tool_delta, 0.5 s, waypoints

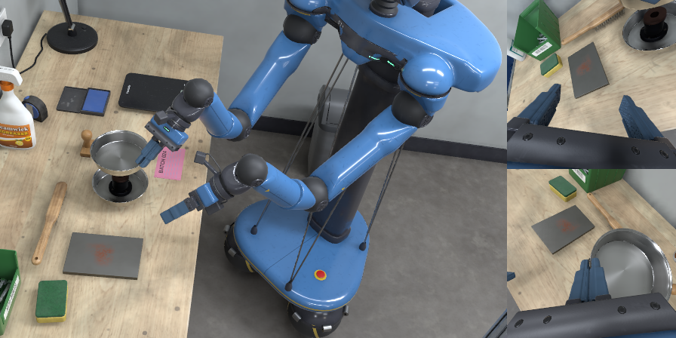R -110 1171 1102, -55 71 -44, -80 -30 52, 4. L -15 1203 972, -75 65 -13, 35 56 75, 93. Camera 1344, 11 72 69, 99 -15 0

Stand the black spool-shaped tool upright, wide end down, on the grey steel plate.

R494596473486496507496 L595548545490509462481
